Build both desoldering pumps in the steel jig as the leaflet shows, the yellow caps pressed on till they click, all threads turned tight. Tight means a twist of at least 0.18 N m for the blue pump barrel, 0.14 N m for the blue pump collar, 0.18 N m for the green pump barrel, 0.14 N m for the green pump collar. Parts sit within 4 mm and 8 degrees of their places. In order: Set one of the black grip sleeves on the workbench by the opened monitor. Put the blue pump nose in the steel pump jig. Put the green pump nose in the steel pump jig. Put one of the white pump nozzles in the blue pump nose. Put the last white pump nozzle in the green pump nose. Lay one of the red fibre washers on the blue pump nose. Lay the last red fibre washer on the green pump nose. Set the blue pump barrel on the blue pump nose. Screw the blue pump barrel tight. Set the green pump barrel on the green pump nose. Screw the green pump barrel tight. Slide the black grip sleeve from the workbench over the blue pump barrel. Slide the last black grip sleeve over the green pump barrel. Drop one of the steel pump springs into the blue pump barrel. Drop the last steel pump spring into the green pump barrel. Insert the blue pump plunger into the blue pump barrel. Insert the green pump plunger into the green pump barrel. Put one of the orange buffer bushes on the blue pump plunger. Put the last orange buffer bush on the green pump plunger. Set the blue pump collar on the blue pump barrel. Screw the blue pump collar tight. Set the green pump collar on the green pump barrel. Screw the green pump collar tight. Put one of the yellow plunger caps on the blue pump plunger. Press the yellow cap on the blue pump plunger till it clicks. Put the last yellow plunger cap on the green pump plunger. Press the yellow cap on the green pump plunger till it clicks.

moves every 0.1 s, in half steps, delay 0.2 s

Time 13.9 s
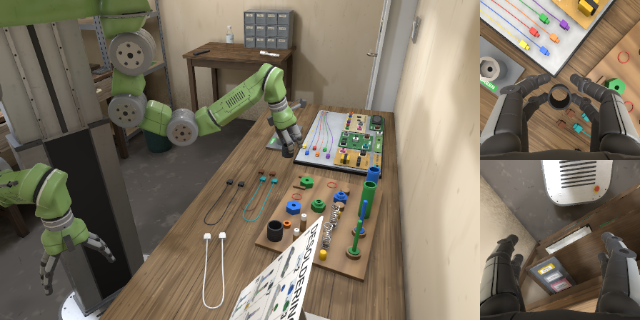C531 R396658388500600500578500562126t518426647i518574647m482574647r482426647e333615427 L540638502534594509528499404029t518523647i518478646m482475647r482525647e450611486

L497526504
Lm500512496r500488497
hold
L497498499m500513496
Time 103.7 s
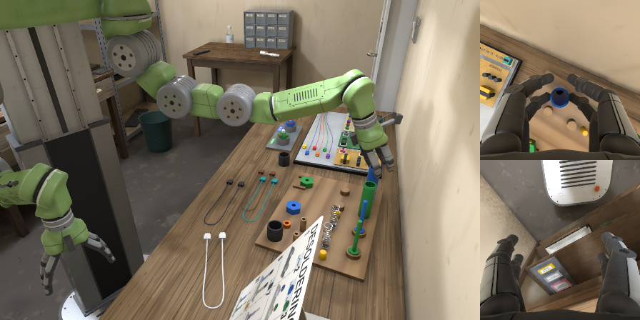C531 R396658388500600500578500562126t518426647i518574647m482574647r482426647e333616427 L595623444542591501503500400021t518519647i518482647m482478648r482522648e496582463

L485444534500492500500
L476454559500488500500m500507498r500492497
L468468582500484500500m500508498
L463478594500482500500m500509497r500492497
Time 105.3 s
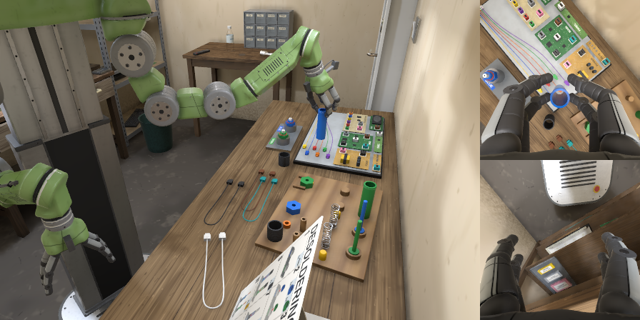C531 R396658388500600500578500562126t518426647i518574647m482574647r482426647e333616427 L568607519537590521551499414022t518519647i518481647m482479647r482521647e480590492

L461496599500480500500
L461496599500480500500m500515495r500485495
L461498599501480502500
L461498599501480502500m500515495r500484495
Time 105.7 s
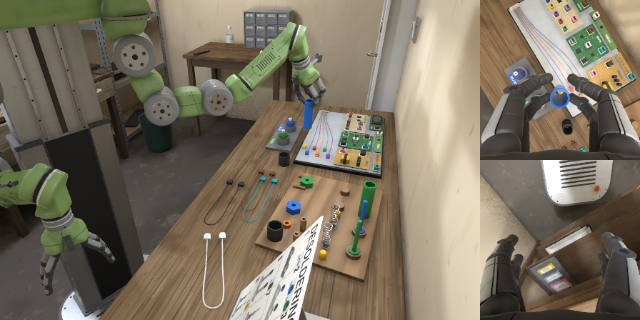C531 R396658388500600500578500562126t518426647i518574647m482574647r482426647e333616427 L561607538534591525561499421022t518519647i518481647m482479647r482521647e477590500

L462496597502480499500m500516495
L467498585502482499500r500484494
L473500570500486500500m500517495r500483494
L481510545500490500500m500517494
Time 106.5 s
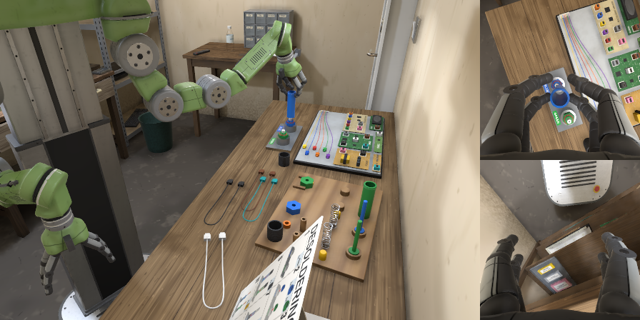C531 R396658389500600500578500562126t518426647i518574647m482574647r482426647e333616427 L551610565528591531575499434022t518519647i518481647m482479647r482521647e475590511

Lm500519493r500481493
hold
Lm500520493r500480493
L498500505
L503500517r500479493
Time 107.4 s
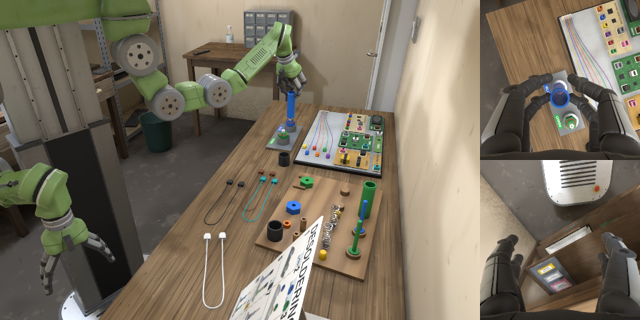C531 R396658389500600500578500562126t518426647i518574647m482574647r482426647e333616427 L552612569528591531575500434022t518519647i518481647m482479647r482521647e476590513

L498510497
L499504498r500477491
Lm500523491
hold
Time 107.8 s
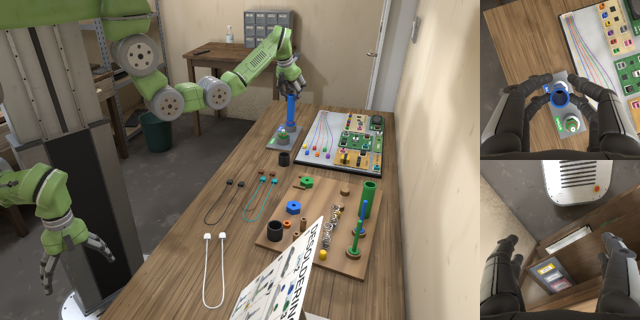C531 R396658388500600500578500562126t518426647i518574647m482574647r482426647e333616427 L552614569528591531575499434022t518519647i518481647m482479647r482521647e475591513

hold
L497502499m500524491r500476491
L497504499r500476490
L497506499m500524490
L497504499m500525490r500475490
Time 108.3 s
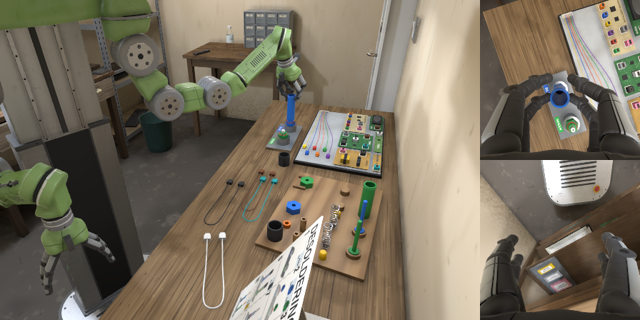C531 R396658388500600500578500562126t518426647i518574647m482574647r482426647e333616427 L552615569528591531575499434022t518519647i518481647m482479647r482521647e475592513

L497502499
hold
Lr500474489
Lm500526490
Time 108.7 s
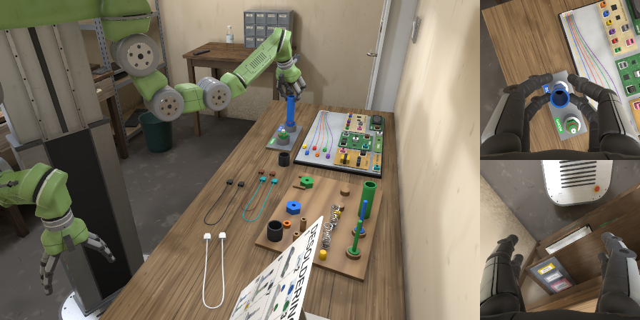C531 R396658388500600500578500562126t518426647i518574647m482574647r482426647e333616427 L552616569528591531575499434022t518519647i518481647m482479647r482521647e475592513

Lt500503500i500497500m500523490r500476490
Lt500509500i500492500m500517492r500482491
Lt500514500i500487500m500510493r500489493
Lt500512500i500488500m500507494r500493494
Lm500505496r500495495
Lm500503498r500498497
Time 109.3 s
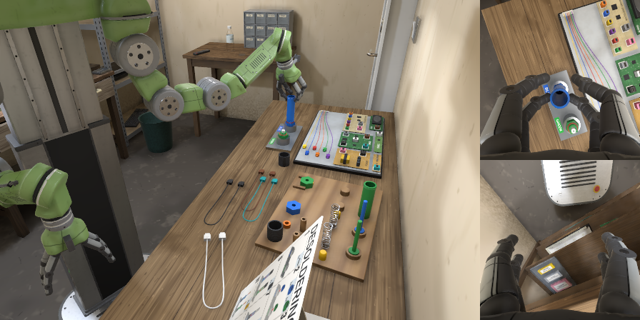C531 R396658389500600500578500562126t518426647i518574647m482574647r482426647e333616427 L552616569528591531575499434045t518531647i518470647m482478644r482521644e475592513

Li500498500m500500499r500500499
Lm500498500r500501500
Lm500496501r500503501
Lm500495502r500505502
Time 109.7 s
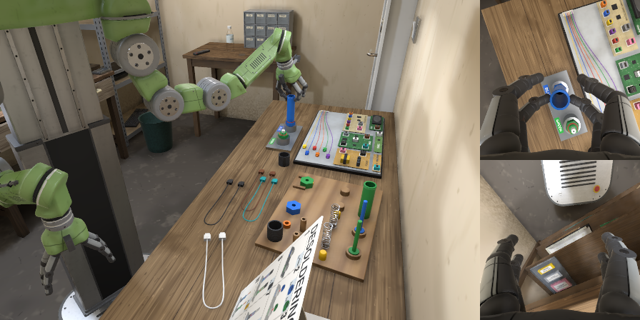C531 R396658388500600500578500562126t518426647i518574647m482574647r482426647e333616427 L552616569528591531575499434052t518534647i518466647m482477643r482523643e475592513

Lm500492503r500508503
Lm500492502r500508503
Lr500506502
Lr500504501
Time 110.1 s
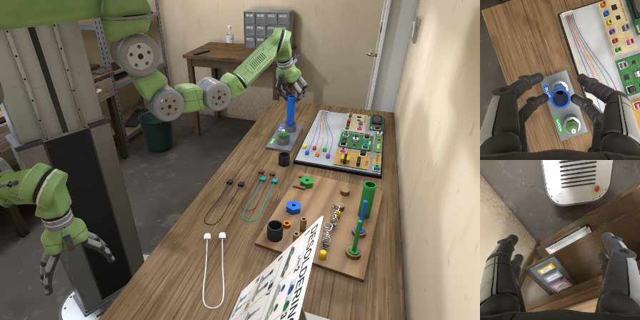C531 R396658388500600500578500562126t518426647i518574647m482574647r482426647e333616427 L552616569528591531575499434052t518534647i518466647m482471646r482529645e475592513

Lm500498500r500502500
L499500498499500503500t500497500i500503500m500502501r500497500
L496502497491500509500t500495500i500505500m500504501r500495500
L495504496480500518500t500495500i500505500m500505500r500495500
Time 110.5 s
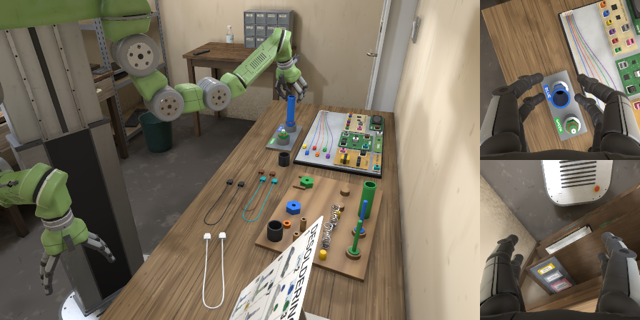C531 R396658388500600500578500562126t518426647i518574647m482574647r482426647e333616427 L552616569528591531575500434051t518534647i518466647m482467646r482533647e475592513

L494506494468498529500t500495500i500505500m500506500r500495500
L493510492458494535500t500495499i500506499m500507499r500494499
L493504495462466526500t500498500i500502500m500502500r500498500
L494500497476432514500i500501500
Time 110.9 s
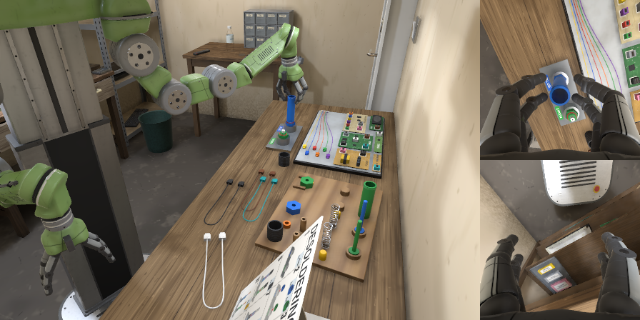C531 R396658388500600500578500562126t518426647i518574647m482574647r482426647e333616427 L551618567508599510576500435038t518527647i518473647m482473647r482527647e483577520

L495498496490412506500m500499500
L495498496498404501500
L496498497500402500500
L497498499500402500500
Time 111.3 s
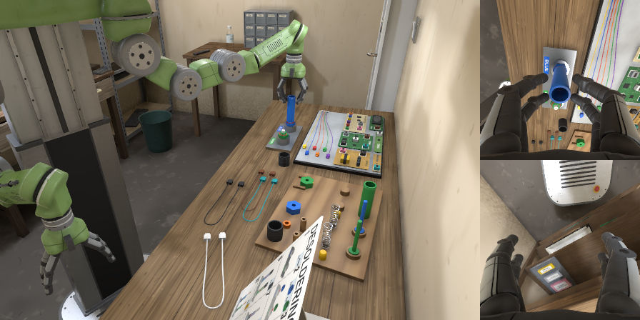C531 R396658388500600500578500562126t518426647i518574647m482574647r482426647e333616427 L550619566500600500600500499037t518527647i518473647m482474647r482526647e487573524

L498498501500400500500
L498500501500400500500
L498498501500402500500
L497496499500402500500
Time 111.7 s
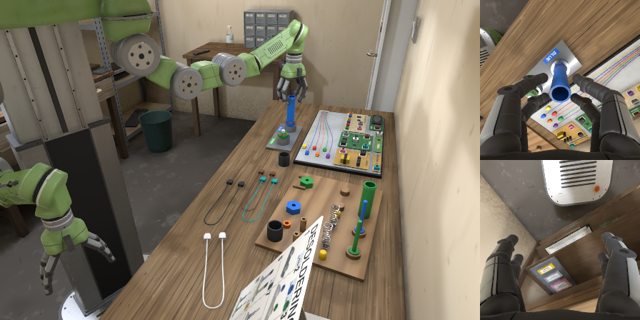C531 R396658389500600500578500562126t518426647i518574647m482574647r482426647e333616427 L550619566499600500580501560037t518527647i518473647m482474647r482526647e488576525

L497496499500400500500
L496498497500400500500
L497498499500400500500
L497498499500400500500
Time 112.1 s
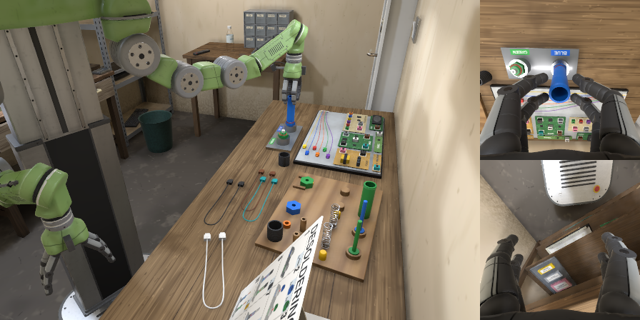C531 R396658388500600500578500562126t518426647i518574647m482574647r482426647e333616427 L550619566500600500510500600037t518527647i518473647m482474647r482526647e489579525

L497498499500402500500
L497498499500402500500
L497498499500402500500
L497498499500402500500
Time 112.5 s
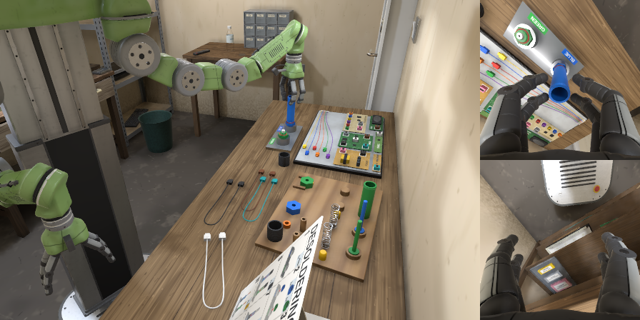C531 R396658389500600500578500562126t518426647i518574647m482574647r482426647e333616427 L550619566500600499448500585037t518527647i518473647m482474647r482526647e489581526

L497498499500406500500
L497498499500414500500
L496498497500434500500
L496496497500456500500
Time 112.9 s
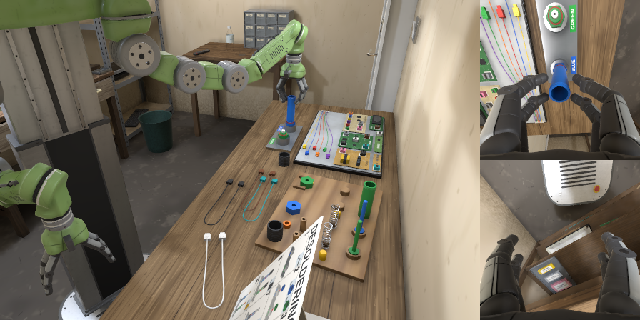C531 R396658389500600500578500562126t518426647i518574647m482574647r482426647e333616427 L550619566500600500403500526037t518527647i518473647m482474647r482526647e490582526

L497498499500478500500
hold
hold
hold
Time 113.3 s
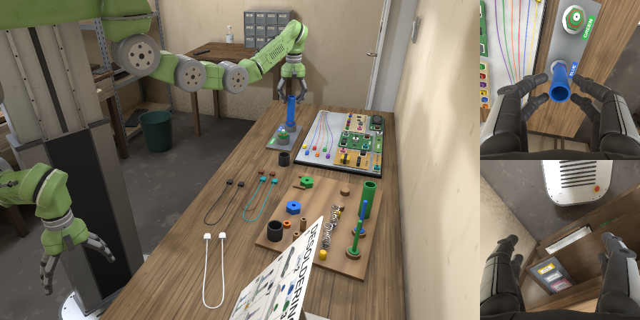C531 R396658389500600500578500562126t518426647i518574647m482574647r482426647e333616427 L550619566500600500401500512037t518527647i518473647m482474647r482526647e490582526

hold
L496498497
hold
hold
L496498497
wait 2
Lt500497500i500503500m500503500r500497500
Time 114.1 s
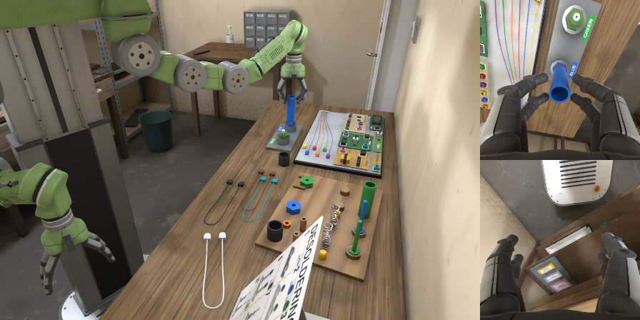C531 R396658388500600500578500562126t518426647i518574647m482574647r482426647e333616427 L550619566500600500401500512037t518527647i518473647m482474647r482526647e490583526

Lt500491500i500508500m500508500r500491500
Lt500488500i500512500m500512500r500488500
Lt500488500i500512500m500512500r500488500
Lt500496499i500505499m500505499r500495499
Lt500491496i500513495m500512495r500487495
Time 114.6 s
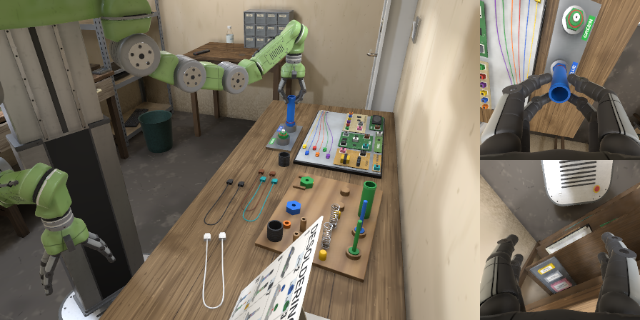C531 R396658388500600500578500562126t518426647i518574647m482574647r482426647e333616427 L550619566500600500401500512015t518515647i518484647m482484647r482516647e490583526

Lt500499500i500501500m500501500r500499500
Lt500493498i500509497m500509497r500490497
Lt500488495i500517493m500517493r500482492
Lt500484492i500524488m500524488r500476488
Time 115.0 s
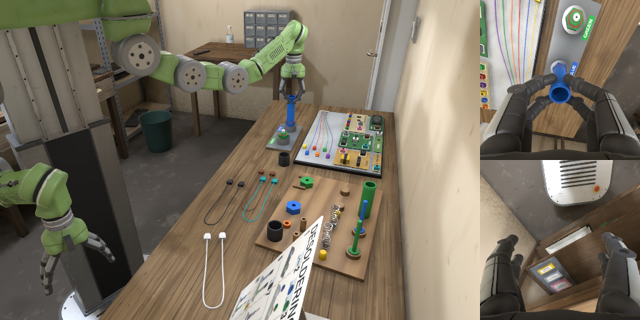C531 R396658389500600500578500562126t518426647i518574647m482574647r482426647e333616427 L550619566500600500401500512009t519512646i518487646m482487646r482512646e490583526

L497496499500504500500m500522489
L497498499500530500500i500521490r500480490
L496498497500560500500t499487494i500520490m500519491
L496500497500584500500
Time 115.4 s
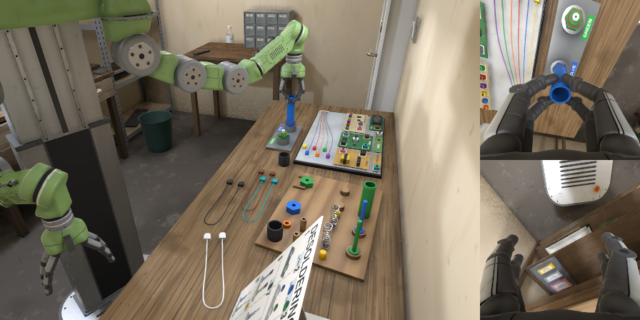C531 R396658389500600500578500562126t518426647i518574647m482574647r482426647e333616427 L550619566500600500404500527003t520509645i518490645m482491645r482509645e490582526

L497498499500598500500i500519491
L497498499500604500500t498488495i500518491m500516492r500482491
L496498497500604500500t498489495i500517492m500515493r500483492
L496498497500604500500t498490496i500516493m500514494r500484493
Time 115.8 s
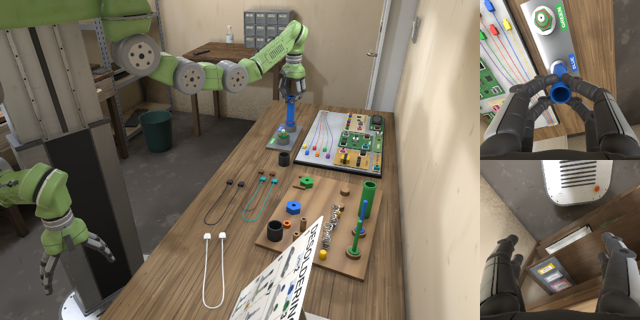C531 R396658388500600500578500562126t518426647i518574647m482574647r482426647e333616427 L550619566500600500438500578003t520509645i518490645m482492645r482509645e489581525

L497498499500606500500t499491496i500514494m500512495r500486494
L497498499500606500500t499492496i500513494m500511495r500487494
L497498499500604500500t499493497i500512495m500510496r500489495
L499498498500604500500t499494497i500511495m500509496r500490495
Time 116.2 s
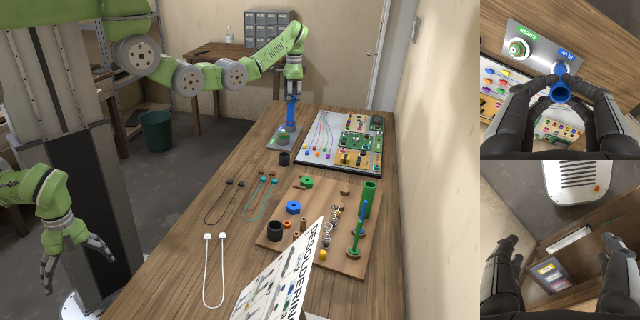C531 R396658388500600500578500562126t518426647i518574647m482574647r482426647e333616427 L550619566499600500521500598003t520509645i518490645m482491645r482509645e489579525

L499498498500606500500i500510496m500508497r500491496
L497498499500606500500t499495498
L497498499500604500500t499494498r500490496
L497498499499604498500i500511495m500509495
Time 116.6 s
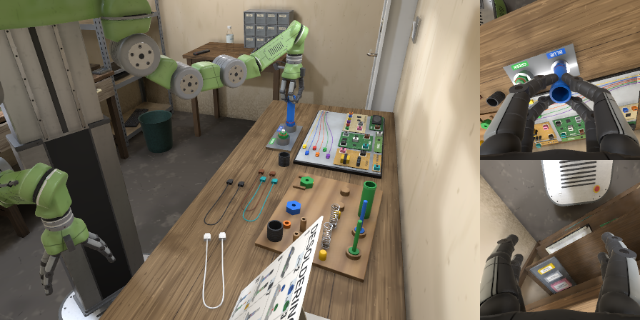C531 R396658388500600500578500562126t518426647i518574647m482574647r482426647e333616427 L550619566499600500584501555004t520510645i518489646m482491645r482510645e488576524

L496498497499604498500
L496498497500604500500i500510496m500508496
L497498499500606500500t499495497i500509496m500506497r500491496
L497498499500606500500t499495498r500492497
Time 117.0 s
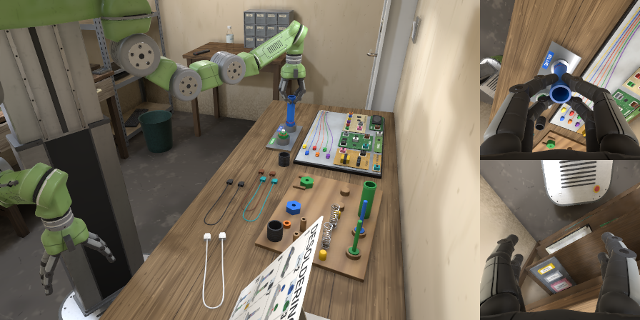C531 R396658389500600500578500562126t518426647i518574647m482574647r482426647e333616427 L550619566499600500598501480004t520510646i518489646m482491645r482510646e487573524

L497498499500602500500i500508497
L497498499500592500500t499493497i500512495m500510496r500488495e497490499
L497498499499576498500i500513494m500511495r500487494
L497498499500544500500m500510496r500488495
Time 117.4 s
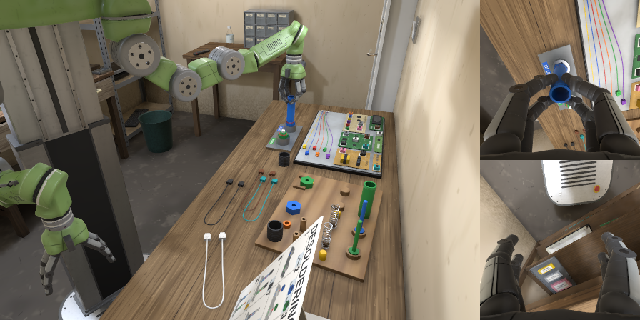C531 R396658388500600500578500562126t518426647i518574647m482574647r482426647e333616427 L550619566500600501566501425004t520509645i518489646m482491645r482510646e487569523

Li500512495
L499498498500502500500
hold
Lt499495498i500509497m500507497r500492497
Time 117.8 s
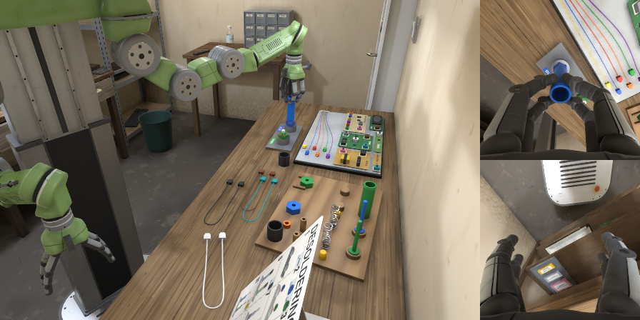C531 R396658389500600500578500562126t518426647i518574647m482574647r482426647e333616427 L550619566500600501550501413004t520509645i518489645m482491645r482510645e486569523

Lt500498499i500503499m500502499r500497499
Lt500501500i500499500m500499500r500501500
Lt500501500m500499500r500501500
L497498499t500502500i500499500m500498500r500502500
Lt500503500i500498500m500498500r500502500
Lt499507500i500494500m500493500r500506500
Lt498514501i500486500m500485501r500514500
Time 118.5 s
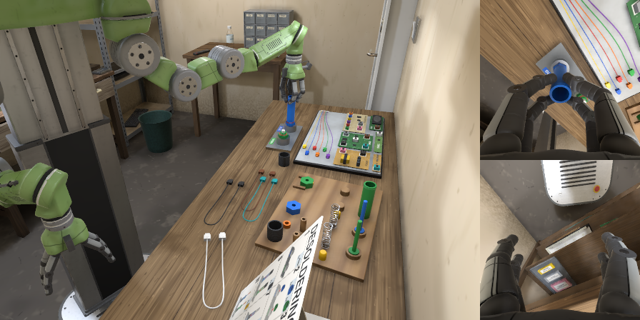C531 R396658389500600500578500562126t518426647i518574647m482574647r482426647e333616427 L550619566500600500550500413009t520512646i518487646m482489645r482512646e487569523

Lt498516501i500480500m500479501r500519500
Lt499511501i500488501m500486501r500513501
Li500495500m500494500r500506500
Lt500501500r500501500
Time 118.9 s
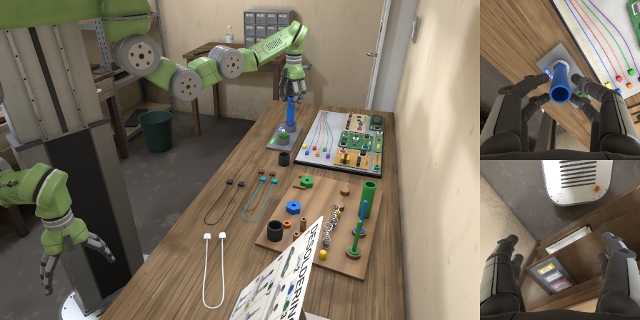C531 R396658388500600500578500562126t518426647i518574647m482574647r482426647e333616427 L550619566500600500550500413043t518529647i518470646m482470646r482530646e487569523

Li500501500m500501500
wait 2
L496496497500468500500t500495500i500505500m500505500r500495500
L496496497500436500500i500510500m500510500r500490500
L497496499500414500500t500495500i500505500m500504500r500494500
L498496501500400500500t500495500i500505500m500504500r500496500
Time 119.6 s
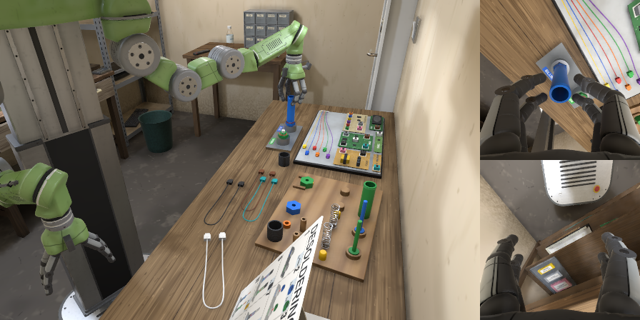C531 R396658389500600500578500562126t518426647i518574647m482574647r482426647e333616427 L550619566500600500563500422038t518527647i518473646m482473646r482527646e487570523

L498498501500394500500t500498500m500502500r500498500
L497498499500392500500t500493498i500511497m500511497r500490497
L497498499502392499500t500499500i500501500m500501500r500499500
L497498499502394499500t500493498i500508498m500508498r500492498
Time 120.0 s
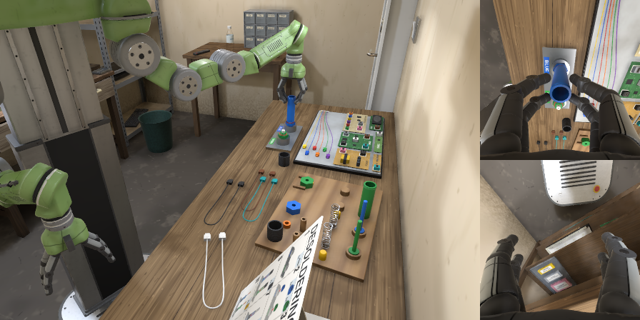C531 R396658389500600500578500562126t518426647i518574647m482574647r482426647e333616427 L550619566499600500599501485026t518521647i518479646m482479646r482521646e488573524

L498498497500394500500t500501501i500497502m500497502r500503502
L497496499500392500500
L497498499500392500500
L497498499500394500500i500498500m500498500
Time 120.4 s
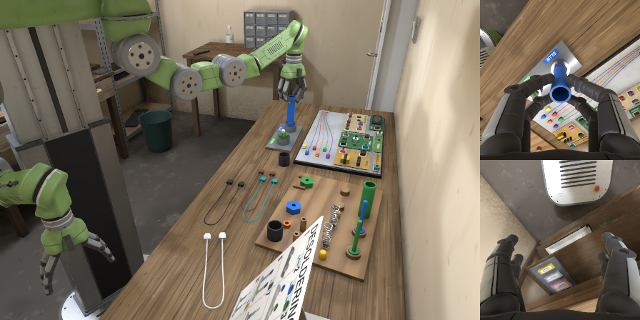C531 R396658388500600500578500562126t518426647i518574647m482574647r482426647e333616427 L550619566500600500580500561018t518517646i518484646m482483646r482517646e488577524

L497498499500394500500
L497498499500394500500
L497498499500392500500
L497498499500392500500
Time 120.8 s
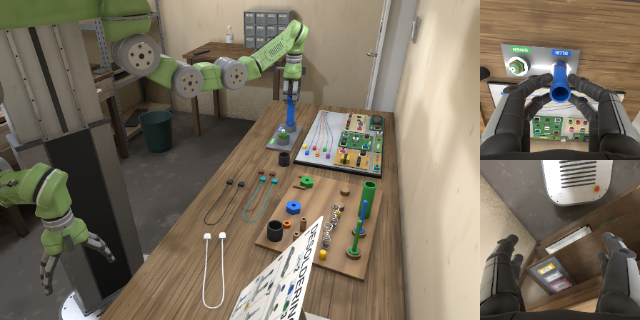C531 R396658389500600500578500562126t518426647i518574647m482574647r482426647e333616427 L550619566499600500502500600023t518519647i518481646m482480646r482520647e489580525

L497498499499394498500
L497498499499394498500
L497498499500394500500
L497498499500392500500
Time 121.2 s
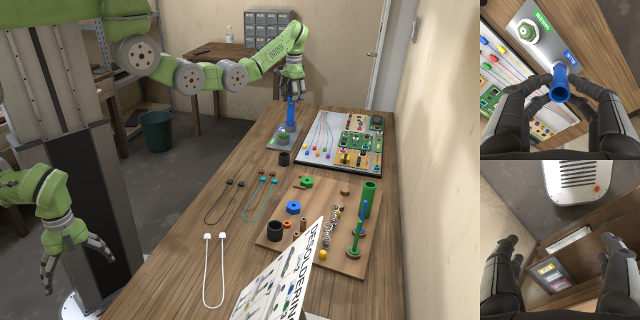C531 R396658388500600500578500562126t518426647i518574647m482574647r482426647e333616427 L550619566500600500437500578023t518519647i518481646m482480646r482520647e489582526

L496498497500392500500
L496498497500394500500
L497496499500394500500
L497498499500392500500
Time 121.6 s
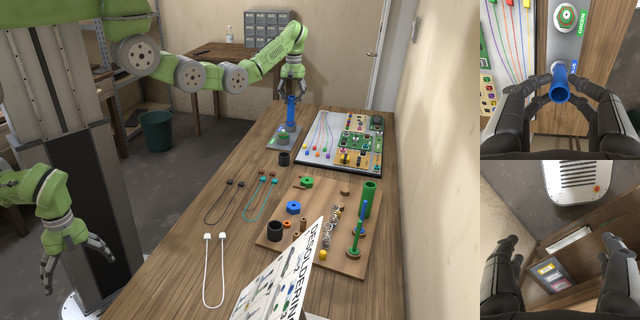C531 R396658388500600500578500562126t518426647i518574647m482574647r482426647e333616427 L550619566500600500400500509023t518519647i518481646m482480646r482520647e490583526

L497498499500392500500
L496498497500394500500
L497496499500394500500
L497498499500394500500
